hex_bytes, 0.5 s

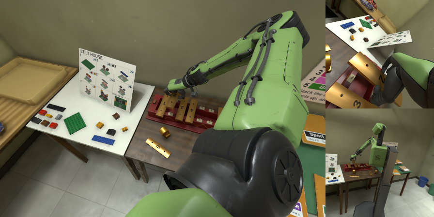R 65 597 536, 6 99 16, -94 0 33, 23, tips 19 20 108, 19 72 108, 6 45 63, -10 43 56. Base. Head -46 53. Camera 768, 0 80 60, 100 0 0

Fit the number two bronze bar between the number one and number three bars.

7E880D7D67F478679AEB5800800800800800800800800800800800800800800800800800
